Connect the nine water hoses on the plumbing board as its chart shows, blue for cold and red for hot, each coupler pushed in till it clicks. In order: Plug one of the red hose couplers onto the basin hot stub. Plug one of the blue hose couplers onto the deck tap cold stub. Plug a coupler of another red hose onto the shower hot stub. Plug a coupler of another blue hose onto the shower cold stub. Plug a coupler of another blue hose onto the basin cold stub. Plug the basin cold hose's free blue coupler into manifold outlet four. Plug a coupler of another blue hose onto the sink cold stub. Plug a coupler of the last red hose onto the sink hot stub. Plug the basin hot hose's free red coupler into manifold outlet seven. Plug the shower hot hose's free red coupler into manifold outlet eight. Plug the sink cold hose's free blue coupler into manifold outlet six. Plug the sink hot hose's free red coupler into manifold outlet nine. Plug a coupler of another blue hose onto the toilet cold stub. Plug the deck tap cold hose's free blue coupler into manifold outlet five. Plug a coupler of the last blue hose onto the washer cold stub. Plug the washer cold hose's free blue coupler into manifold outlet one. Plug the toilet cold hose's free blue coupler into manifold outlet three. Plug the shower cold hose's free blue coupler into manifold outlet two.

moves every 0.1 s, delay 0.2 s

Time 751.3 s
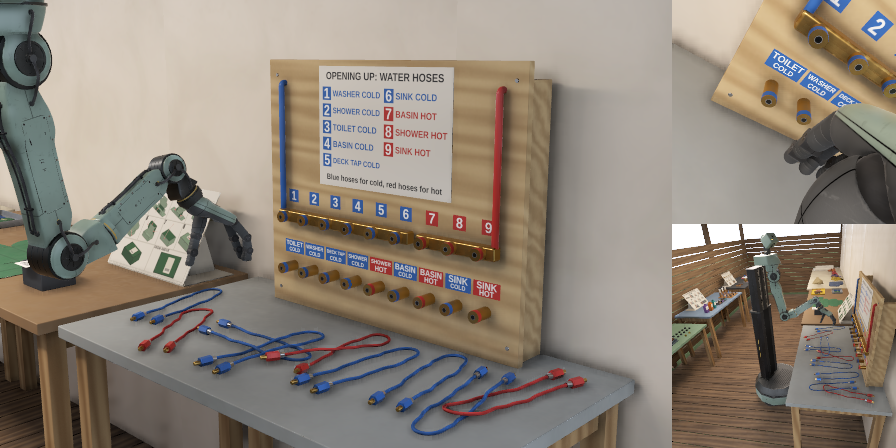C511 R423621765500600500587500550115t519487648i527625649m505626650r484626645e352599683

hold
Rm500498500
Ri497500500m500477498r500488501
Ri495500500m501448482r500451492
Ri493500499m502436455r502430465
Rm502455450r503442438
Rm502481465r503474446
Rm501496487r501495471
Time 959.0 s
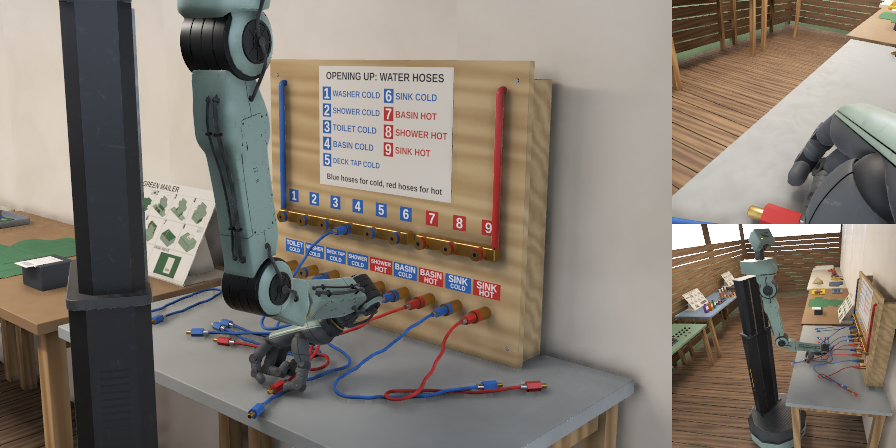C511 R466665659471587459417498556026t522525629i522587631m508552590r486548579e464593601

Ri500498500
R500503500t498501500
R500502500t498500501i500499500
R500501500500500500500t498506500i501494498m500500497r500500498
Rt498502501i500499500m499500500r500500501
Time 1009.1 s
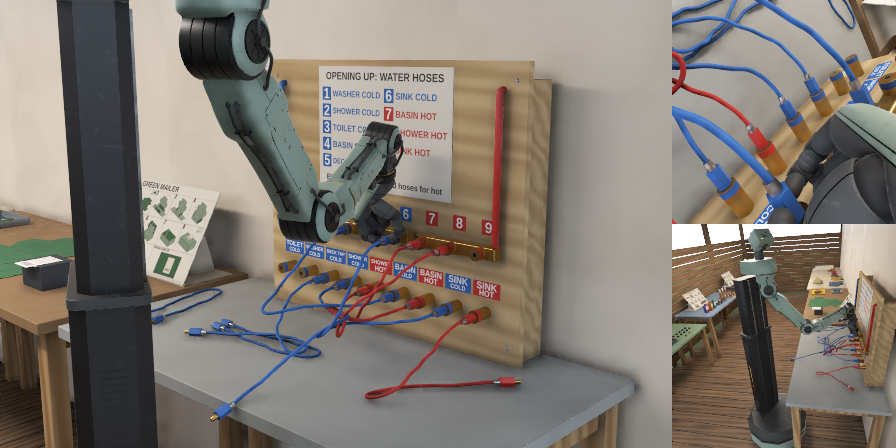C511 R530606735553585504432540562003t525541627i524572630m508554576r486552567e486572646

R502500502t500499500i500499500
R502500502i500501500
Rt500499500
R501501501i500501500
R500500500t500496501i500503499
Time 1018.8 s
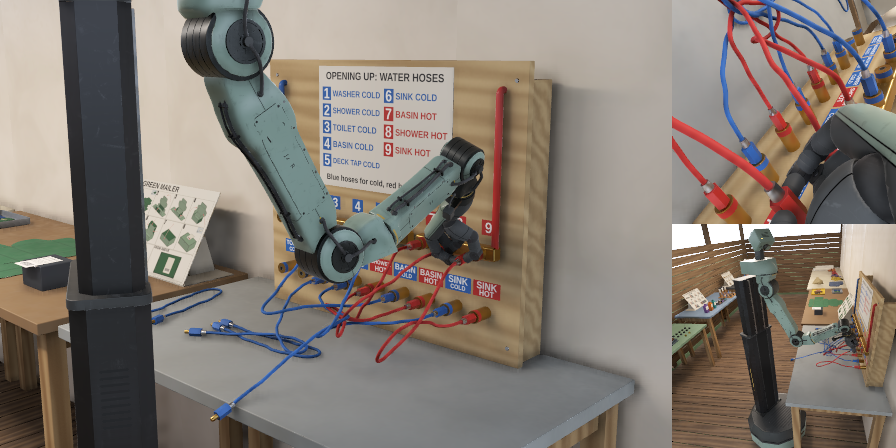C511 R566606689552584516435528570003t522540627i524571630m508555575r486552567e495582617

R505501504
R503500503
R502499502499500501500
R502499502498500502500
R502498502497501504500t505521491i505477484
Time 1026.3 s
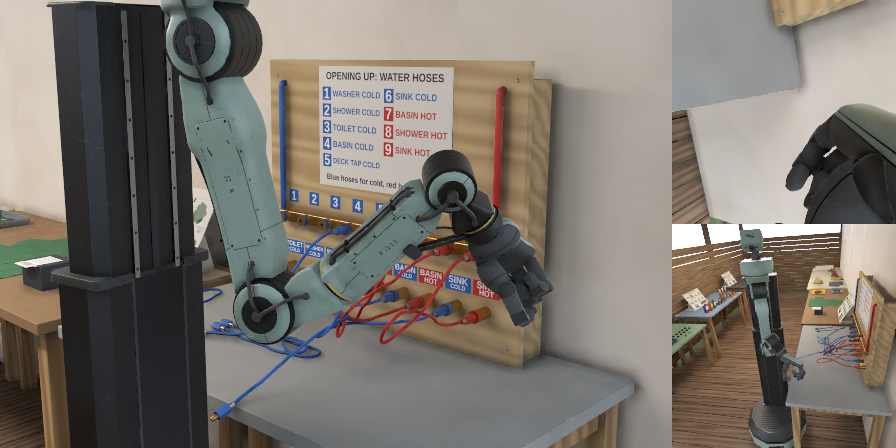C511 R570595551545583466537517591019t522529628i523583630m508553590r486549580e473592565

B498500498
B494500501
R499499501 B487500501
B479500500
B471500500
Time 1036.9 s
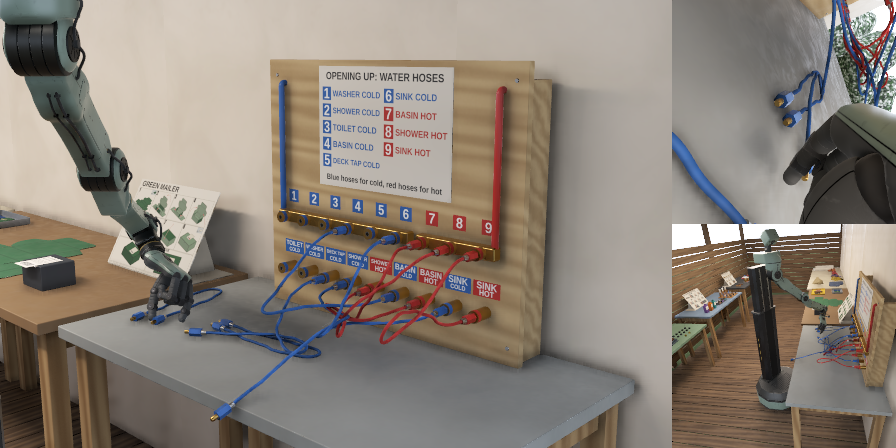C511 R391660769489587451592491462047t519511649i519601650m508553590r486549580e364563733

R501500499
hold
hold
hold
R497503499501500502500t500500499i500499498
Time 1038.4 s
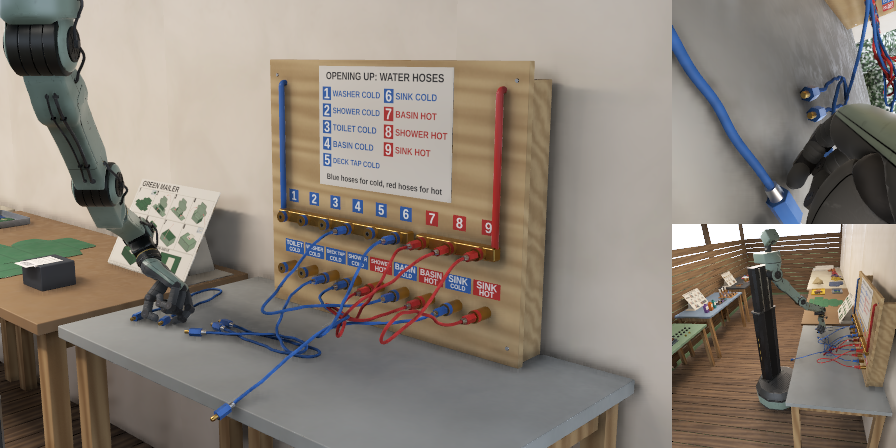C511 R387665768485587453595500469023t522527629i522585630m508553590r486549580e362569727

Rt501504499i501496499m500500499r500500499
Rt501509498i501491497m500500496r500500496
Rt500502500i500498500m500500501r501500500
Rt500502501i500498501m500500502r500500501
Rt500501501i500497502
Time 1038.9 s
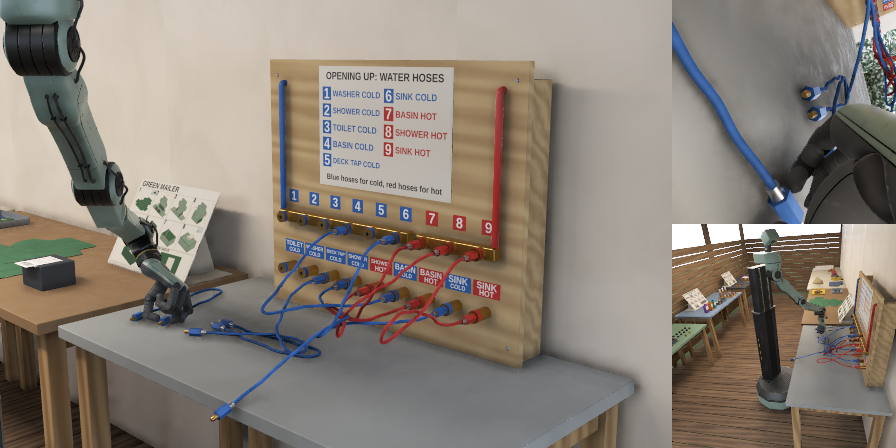C511 R387665768485587453595500469013t523533627i524577629m508552587r487548578e362569727

Rt500503501
Rt500504500i501495500
Rt500504500i501495500
Rt500504500i501495500
Rt500500499i500498499
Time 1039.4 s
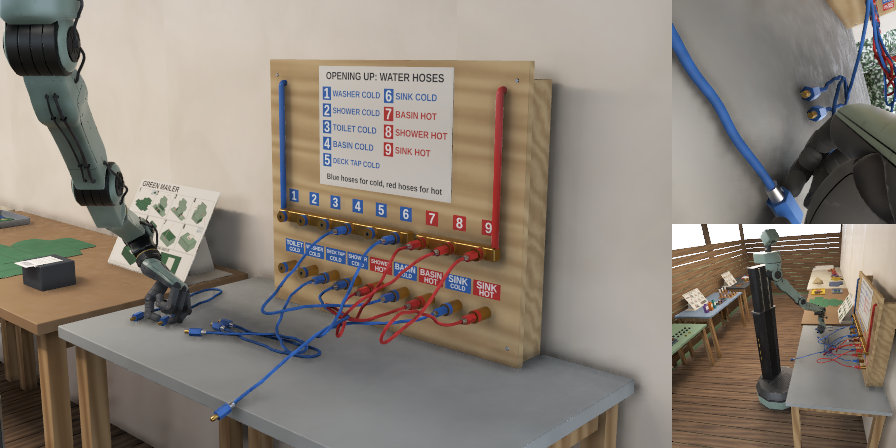C511 R387665768485587453595500469008t522536629i524573631m508553590r486549579e362569727

Rt501509495i502490494m500500497r500500498
Rt502518490i503483489m500499496r500500496
Rt503521490i504481489
R500500500t502515493i503486492m500500496r500500497
Rt501513495i502488495m500500496r500500497
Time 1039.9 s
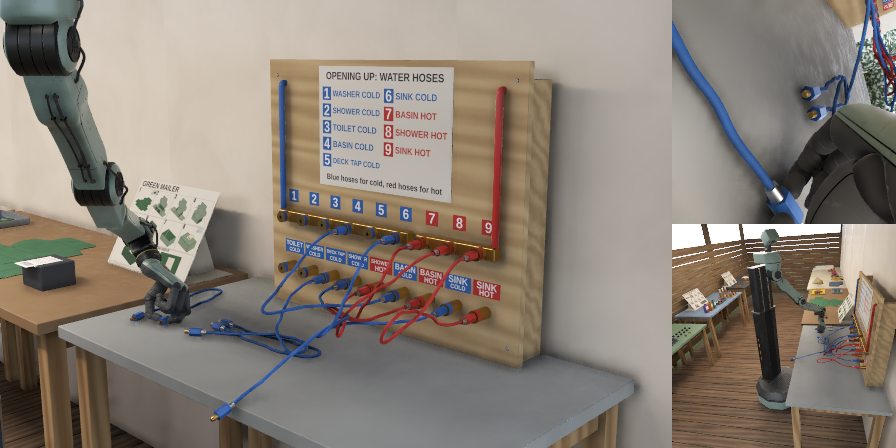C511 R387665768485587453595500469004t523538627i524571629m508552586r486549576e362569727

Rt501510496i502490496m500500496r500500497
Rm500500496r500501497
Rt501511495m500500496r500501497
Rt501510496m500500496r500501497
Ri501491496r500501497
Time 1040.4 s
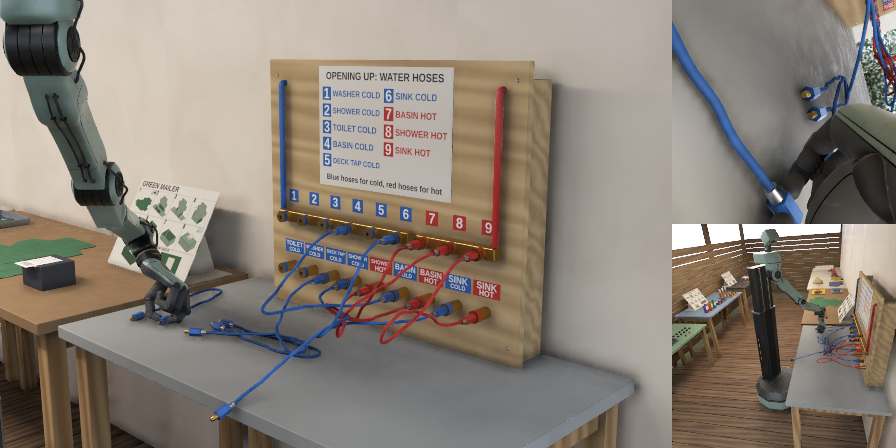C511 R387665768485587453595500469004t523538628i525571630m508552580r486549571e362569727

R501499500t502513494i502487494m500501498
R504492500500499500500t502516492i503485492r500501498
R508483500500498501500t502515492m500502498r500501498
R512480500500494501500t501511495i501489495r500501498
R517481500500488501500t501513494i500488493r500501499
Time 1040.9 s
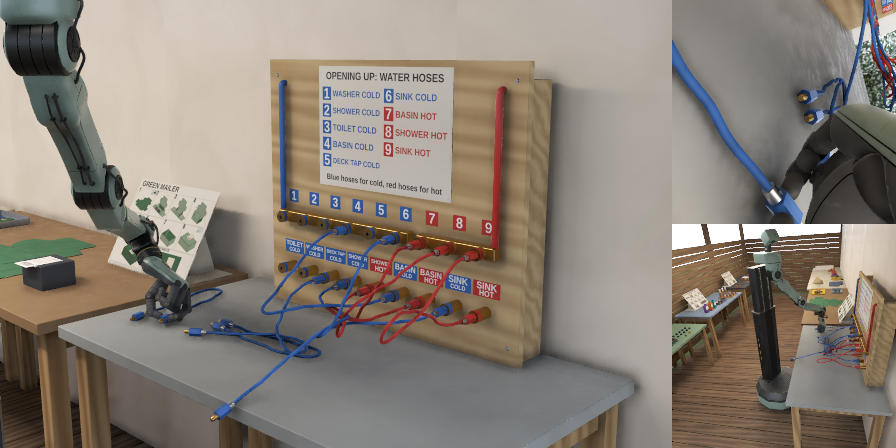C511 R389662768485587453596501471005t522538628i527570630m508553576r486551568e363573723

R520483500500482502500t502516493i501485492
R522483501500478502500t503519490i504483490
R525483501500473502500t503521488i504481488r500500501
R528483500500470503500t503523487i504479487
R529485499500468503500
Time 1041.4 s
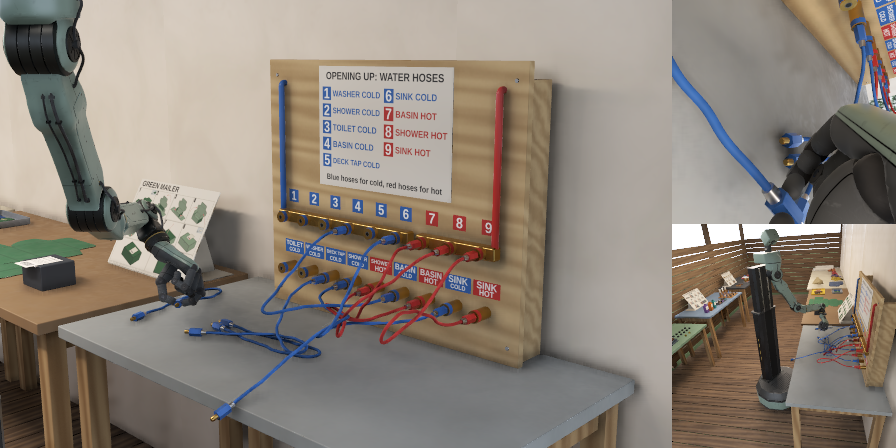C511 R400652769499587450600505506005t523538628i524570630m508554575r486552567e364582707

R529486500500467503500t503524487i504477486
R528487501499468503500
R527488501499468502500
R526489501499468502500
R525490500498469502500
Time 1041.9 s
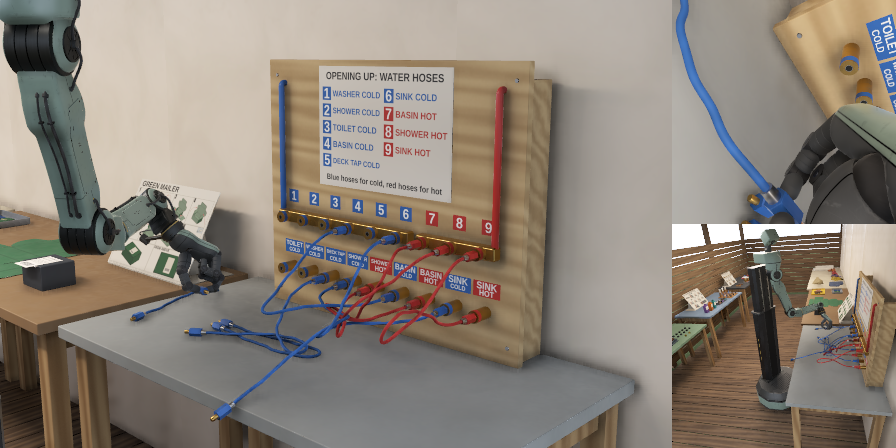C511 R415645769520587454582511556005t523538628i525570630m508554575r486552567e365589692

R524490500498470502500
R523491500499471502500
R523491501499472501500
R522492501498473501500
R522492501498474501500
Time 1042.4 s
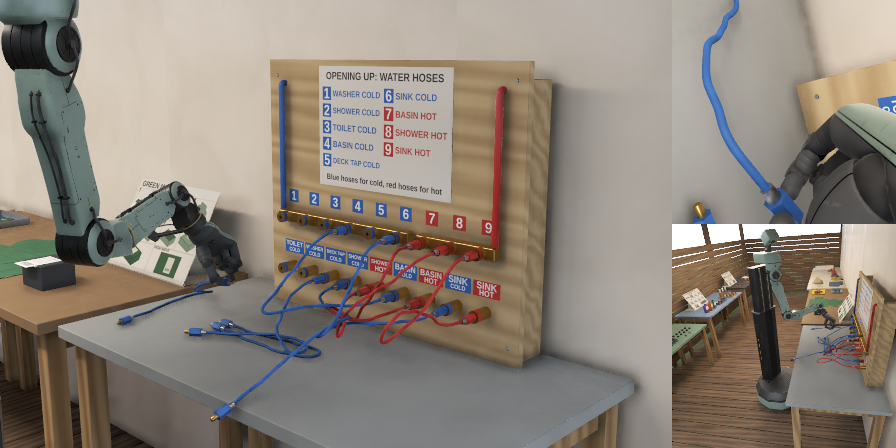C511 R429640770539586468538517591005t523538628i525570630m508554575r486552567e367592681

R523492500498474500500
R523491500498474500500
R524491500498474500500
R525491501498473499500
R527491501497472499500
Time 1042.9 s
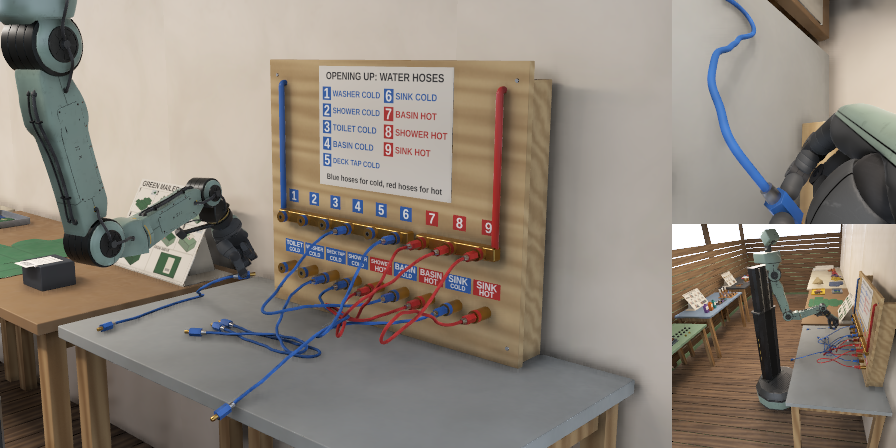C511 R443635771551585489485522596005t523538628i525570630m508554575r486552567e374591680

R529491500497472499500
R531490500498473499500
R530490500498476499500
R523492500498482499500
R511496500499491500500
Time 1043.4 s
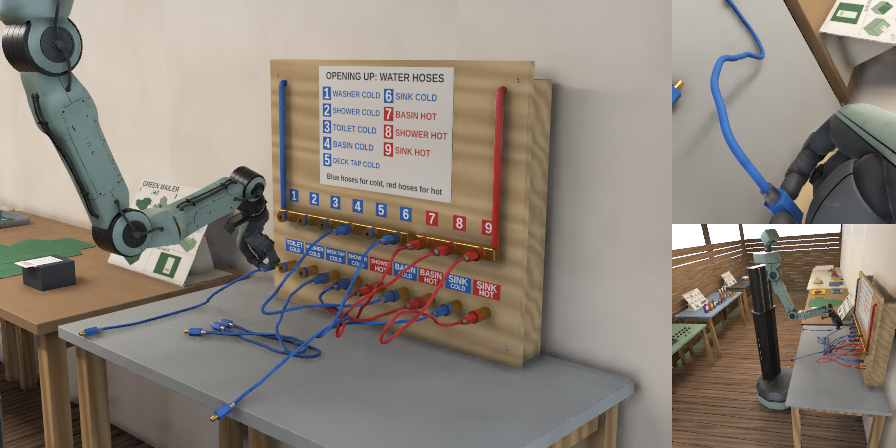C511 R459630773553584513440526576005t523538628i525570630m508554575r486552567e389586688

Rt504523488i504479487
R499500500t503519491i503482490m500500499r500500499
Rt502515493i502486493m500501498r500501498
Rt502512495i502489495
Rm500500501
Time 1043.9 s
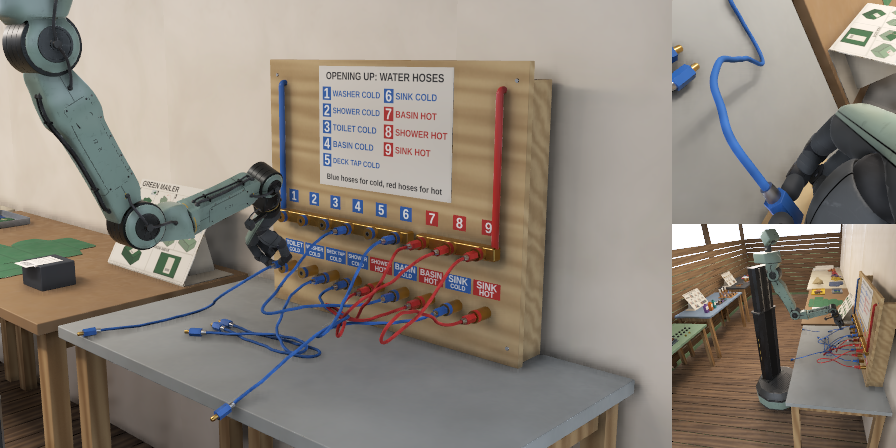C511 R462629773552584516435527571005t523538629i524570631m508555574r486552566e392584689

R494503503499500500500r500499501
R481511509
R471519517
R468524527
R477523533t501514494i502488494
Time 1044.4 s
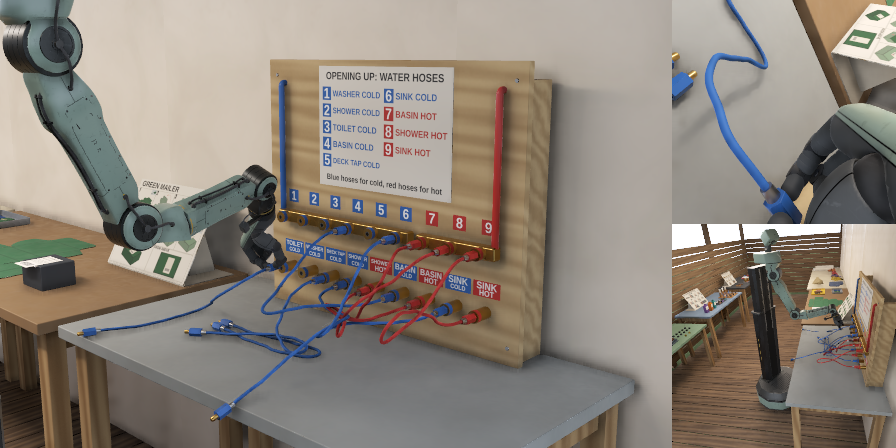C511 R455634777552584515435528570005t523538629i524570631m508555575r486552567e389585690

R496517532t501516492i503486492
R508509525t502518491i504483491
R506503512t502521489i504481488
Rt503523488i505479487
hold
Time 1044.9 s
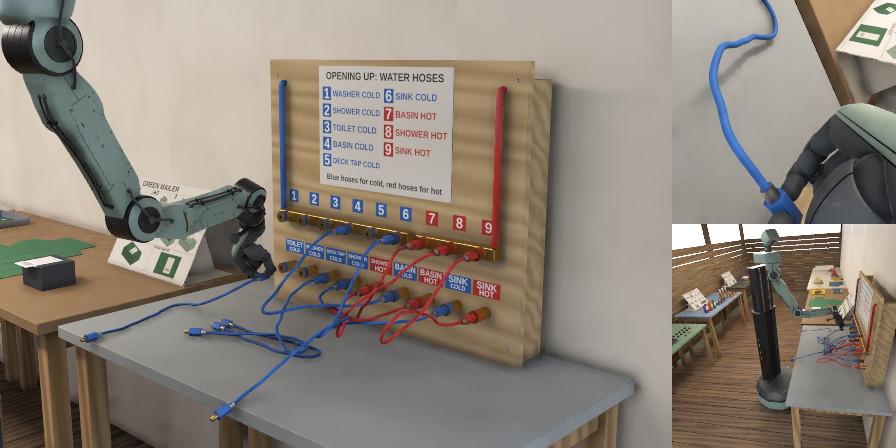C511 R451642791552584514435528570005t523538629i524570631m508555575r486552567e390582698

Rt502519490i504483490m500500499r500501499
Rt501514493i502487493m500500498
R501500501t501512494i502489494m500500499
R501500501
Rm500500501r500499501
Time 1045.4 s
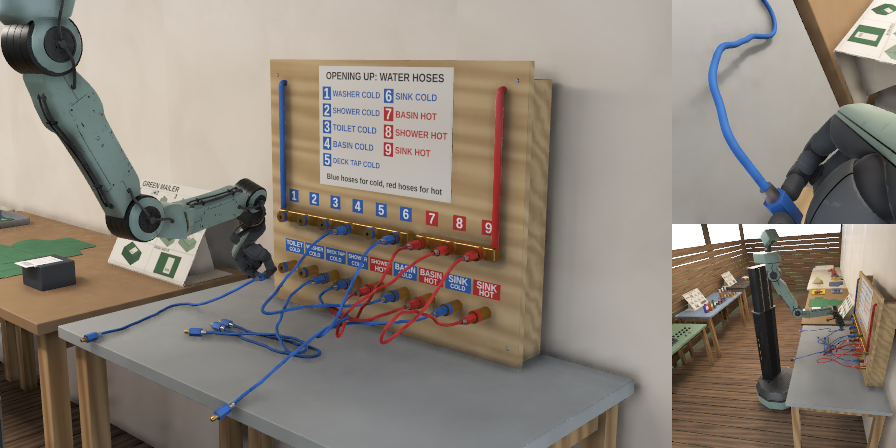C511 R451641791552584515435528570005t523538629i524570631m508555574r486553566e390582697

R500499500
hold
hold
R503500508
R505499516
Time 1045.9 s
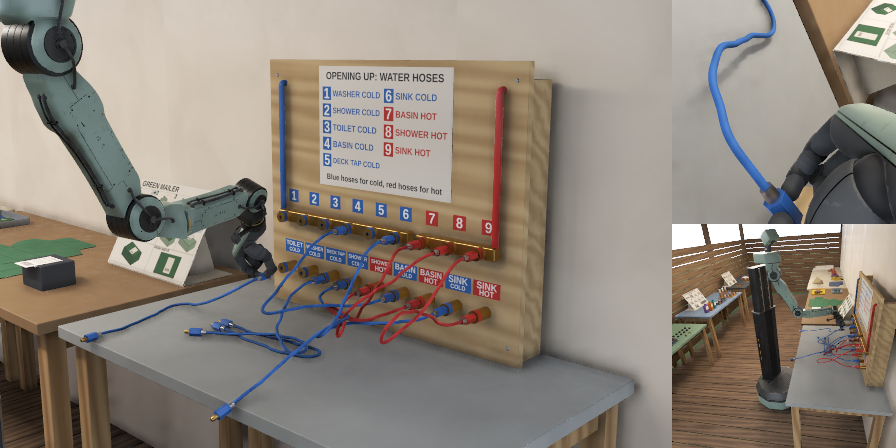C511 R451641791552584515435528570005t523538629i524570631m508555575r486552567e390582698

R506498519t501513494i502488493m500499501
R506498517t501516493i503485492
R504499510t502518491i504483490m500500501
R501499503t502520489i504481488
Rt502520490i504482489
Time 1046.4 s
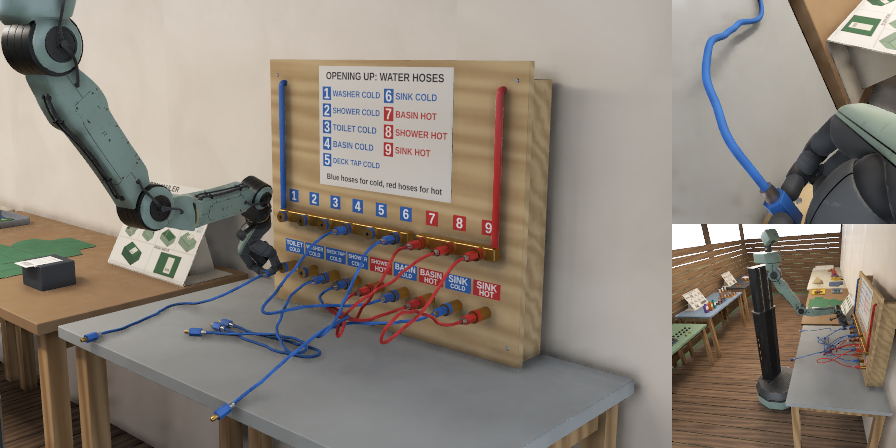C511 R454641799552584515435528570005t523538629i524570631m508554576r486552567e395577705

Rt501516492i503486492m500500498r500501499
Rt501512494i502489494
Rm500500499
R499500500m500500501r500500501
hold
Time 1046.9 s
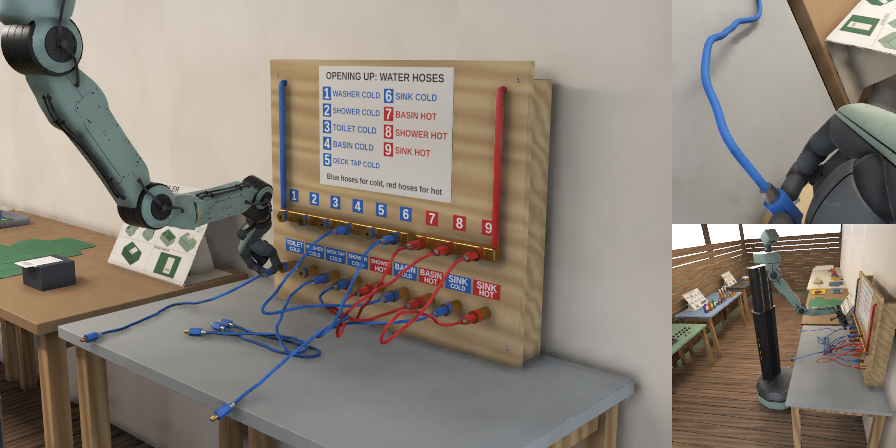C511 R454641799552584515435528570005t523538629i524570631m508554574r486553566e395577705

hold
hold
R502500502
R505500504
R505500504
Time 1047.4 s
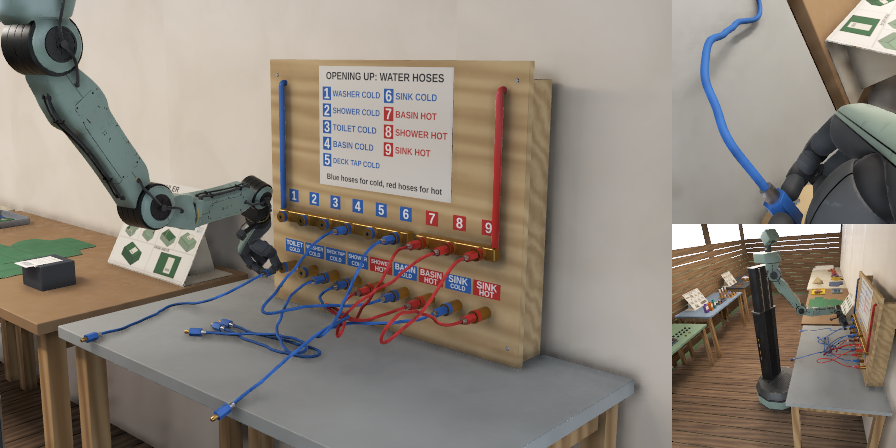C511 R454641799552584515435528570005t523538629i524570631m508554575r486552567e395577705

R503501502
R502499502
R502499502499500501500
R503498502497499503500
R503498502496498504500
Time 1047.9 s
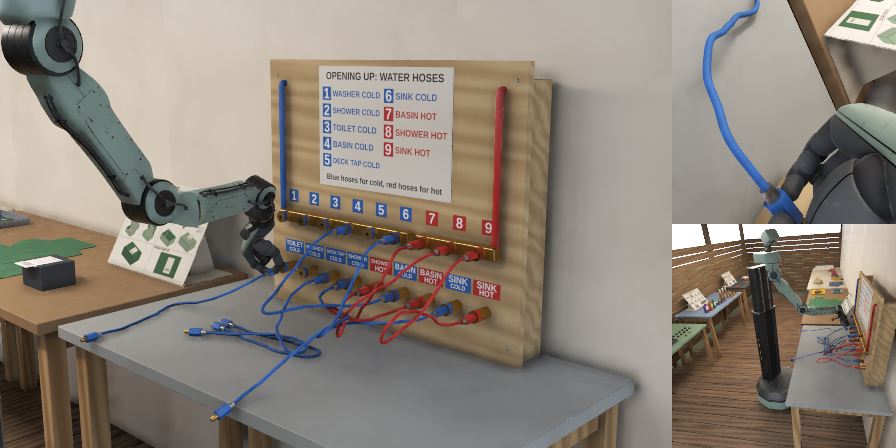C511 R456641801551585515435528570005t523538629i524570631m508554575r486552567e397575707

R504497502496498504500t501513494i503488493r500499500
R504497502496499504500t501516493i503486492
R503498502497499503500t501518491i503483490
Rt501521490i503481489
Rt501523488i503480487
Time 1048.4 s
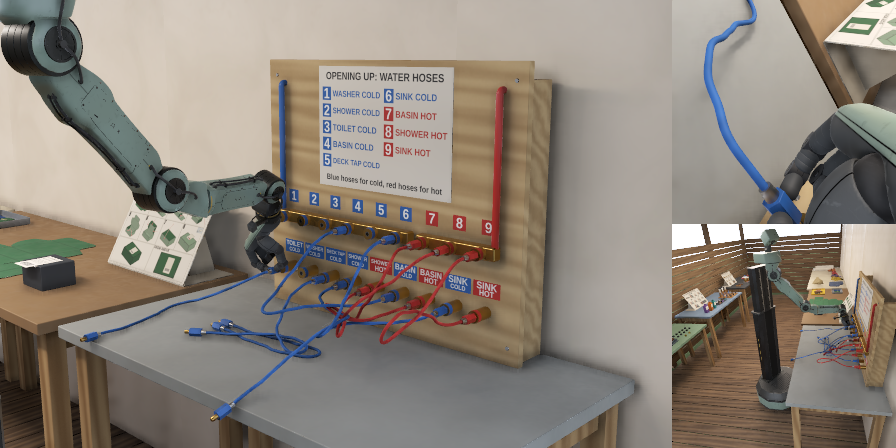C511 R457640801545589510431528566005t524538629i526570631m508554575r486552567e402569713

Rt502525486i503478485
Ri505478486
R502498501
R503498501t502525486
R504498503
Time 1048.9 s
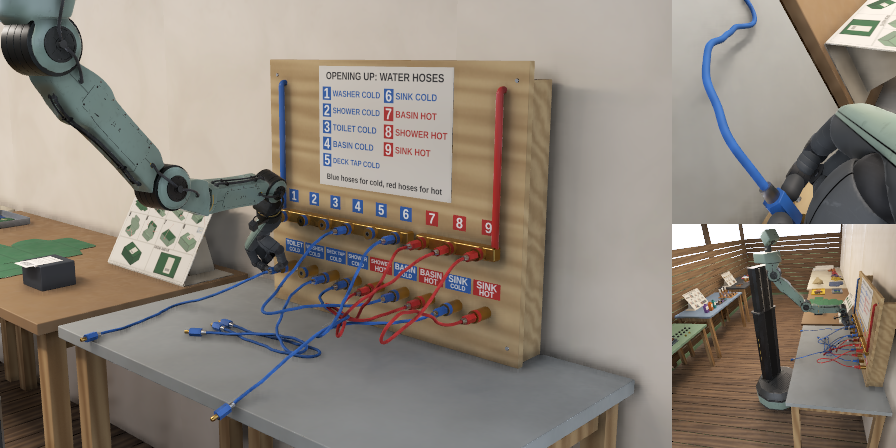C511 R457640801545589510430528566005t524538629i524570630m508554575r486552567e402568713

R507497504500500500500
R509497506
R510497506
R511496506
R513496507
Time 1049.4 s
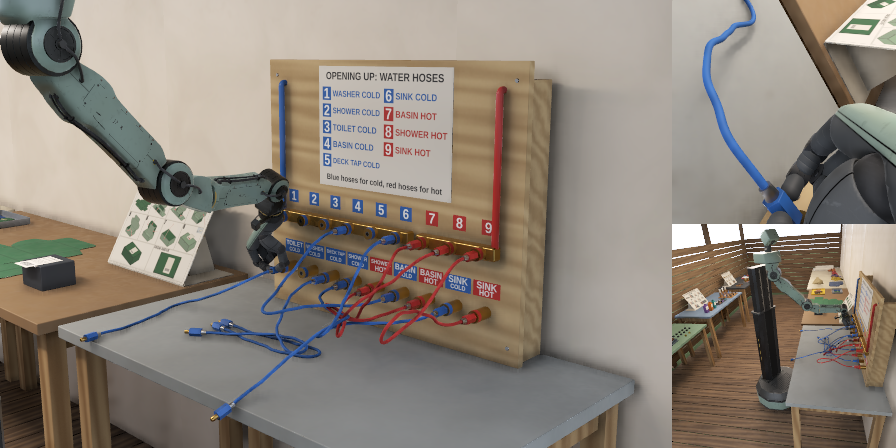C511 R458640803544589509430528566005t525538629i524570630m508554575r486552567e404566715

R513496507
hold
hold
hold
hold
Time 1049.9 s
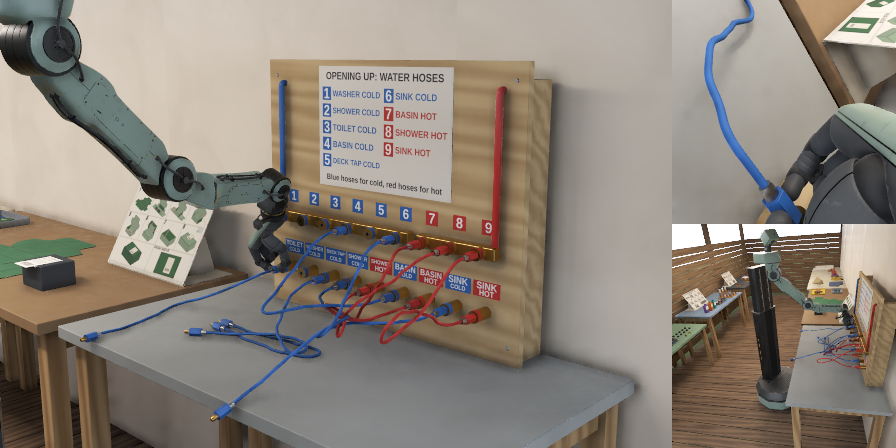C511 R459640803544589509430528565004t525538629i524570630m508554575r486552567e405564716

R505498503t500513494i502488494
R502499502t499500500i500499500
R501500501t500499500i500501500
hold
R501501501t500499500
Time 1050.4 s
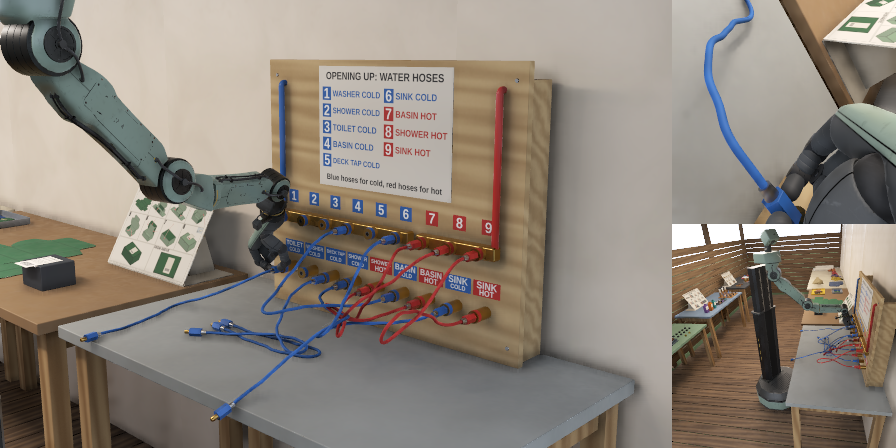C511 R459640803545589510430528566007t525537629i524571631m508554575r486552567e404565716

Ri500501500
R500500500t500495501i499505500m500500501r500500501
R499498499t499491501i499511499m500499506r500498506
R492490496t498490500i499511499m500499507r500497508
R484480492499502502500t498496499i499506500m500500507r500497508
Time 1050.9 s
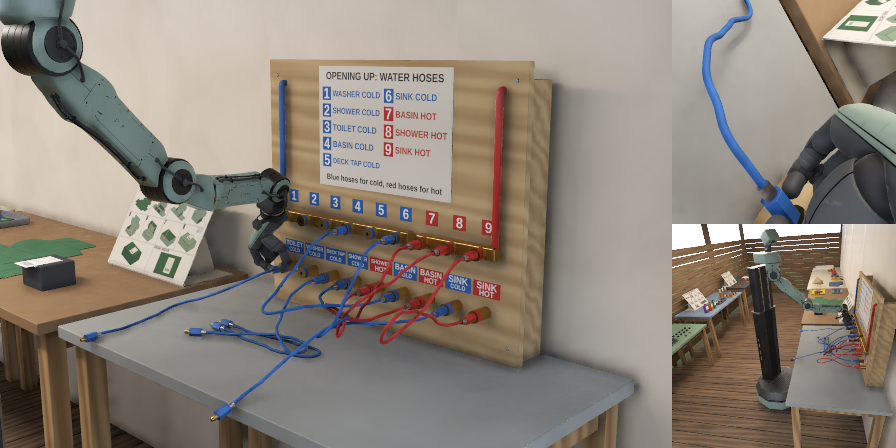C511 R459640803545589510430528566015t525531630i523577630m508554577r486551569e404565715

R474478482497509507500t498502499m500500507r500499506
R468481472495516512500m500499506r500500504
R469492463493521517500m500499505
R475503458493524520500
R479510456494524521500r500500501
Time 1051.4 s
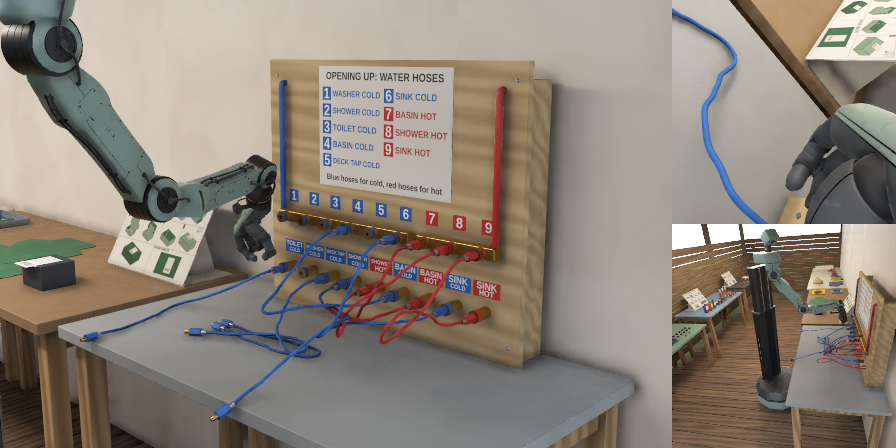C511 R444631791530595496441522578019t522529629i523583630m508552588r486548579e396576706

R482513456495524522500
R483514456497524523500
R483515456499524523500
R483518455501523523500
R482521455502522523500
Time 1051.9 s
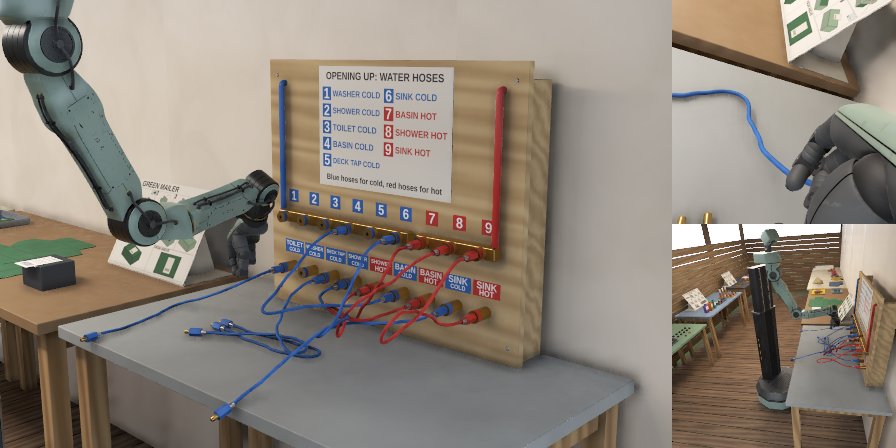C511 R433637767485598486475510596019t522530629i523583630m508552589r486548580e391585688

R482525458503519521500
R483527465504516517500
R486528476503512512500
R489525487502507506500
R494516494501503502500
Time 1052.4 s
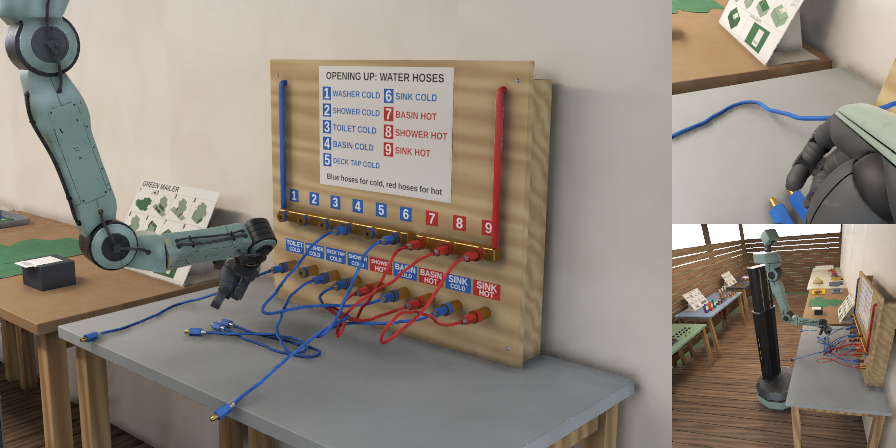C511 R422650748451587503507500600019t522530629i523583630m508552589r486548580e380592672

hold
hold
hold
hold
hold
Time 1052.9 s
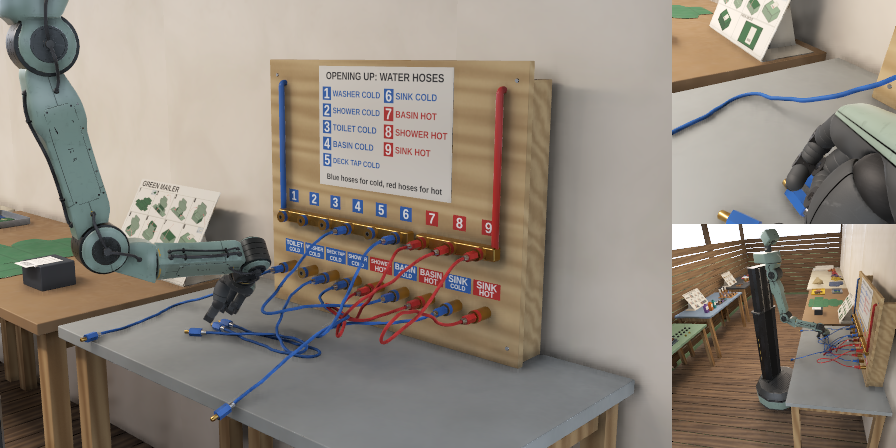C511 R420654746449586505509499600019t522530629i523583630m508552589r486548580e378592670

R492507501500502500500
R484514500500505500500
R480517500500506500500
R482517500500505499500
R487516500500504499500
R492514500500504499500
